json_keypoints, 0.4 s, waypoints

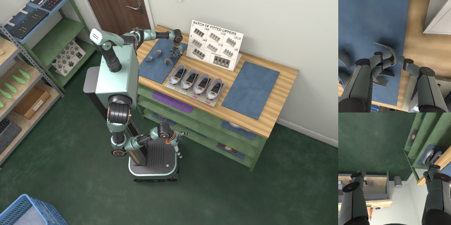R 362 -253 201, 37 0 -93, 26 96 10, 126, tips 0 -75 146, 12 74 147, -12 74 147. L 303 617 50, -13 7 -99, 86 -49 -15, 13, tips 0 16 145, 12 -15 147, -12 -14 147. Base. Camera 496 -884 1726, -13 49 -86, 99 2 -14
{"right": {"points": [317.7, -252.4, 312.2, 342.9, -323.1, 193.4, 380.7, -182.7, 207.8], "thumb": [0.0, -74.9, 145.6], "index": [11.5, 73.6, 146.7], "middle": [-11.5, 73.6, 146.7]}, "left": {"points": [319.4, 608.5, 168.7, 317.6, 609.3, 47.6, 289.1, 625.4, 52.7], "thumb": [0.0, 15.7, 145.1], "index": [11.5, -14.5, 146.6], "middle": [-11.5, -14.4, 146.6]}, "base": [0.0, 0.0, 0.000]}

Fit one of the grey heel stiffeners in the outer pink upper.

{"right": {"points": [317.7, -252.5, 312.2, 342.9, -323.0, 193.4, 380.7, -182.6, 207.9]}, "left": {"points": [319.4, 608.6, 168.7, 311.9, 612.5, 48.6, 294.7, 622.3, 51.7], "thumb": [0.0, 12.4, 144.3], "index": [11.5, -9.5, 145.8], "middle": [-11.5, -9.4, 145.8]}}
